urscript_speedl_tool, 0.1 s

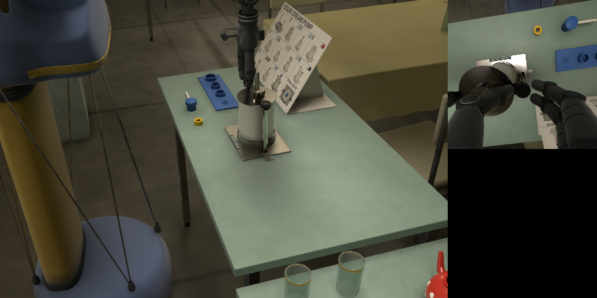R 56 686 1458, 0 100 0, -7 0 100, 33, tips 0 -28 177, 15 27 178, -15 27 178. Base. Camera 876, -2 55 84, 100 3 0

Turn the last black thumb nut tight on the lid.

speedl(in_tool([-0.002, 0.003, -0.002, 0.00, 0.00, -1.88]), a=5)
rq_move(200)
set_thumb([0.000, 0.000, 0.000])
set_index([0.000, 0.000, 0.000])
set_middle([0.000, 0.000, 0.000])
set_base([0.000, 0.000, 0.00])
